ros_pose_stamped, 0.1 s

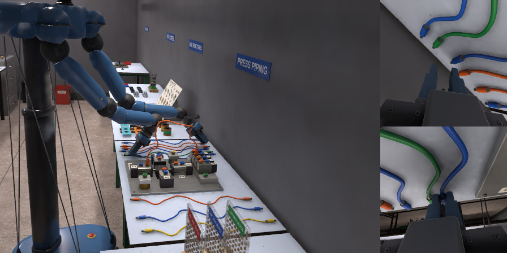R 320 147 829, -52 -19 -83, 36 -93 -1, 12. L 705 370 859, 68 8 -73, -59 65 -47, 24. Base. Camera 776 -1658 1559, -8 95 -29, 99 10 7
right_pose: {position: {x: 0.3197, y: 0.1467, z: 0.8286}, orientation: {x: 0.941, y: 0.175, z: -0.286, w: 0.046}}
right_gripper: {position: 0.0119}
left_pose: {position: {x: 0.7048, y: 0.3700, z: 0.8593}, orientation: {x: -0.401, y: 0.840, z: -0.117, w: 0.347}}
left_gripper: {position: 0.0238}
base: {forward: 0.0000, left: 0.0000, turn_left: 0.000}

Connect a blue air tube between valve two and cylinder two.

right_pose: {position: {x: 0.3194, y: 0.1496, z: 0.8334}, orientation: {x: 0.928, y: 0.200, z: -0.310, w: -0.041}}
right_gripper: {position: 0.0000}
left_pose: {position: {x: 0.7180, y: 0.3435, z: 0.8545}, orientation: {x: -0.319, y: 0.867, z: -0.051, w: 0.379}}
base: {forward: 0.0001, left: 0.0002, turn_left: 0.000}
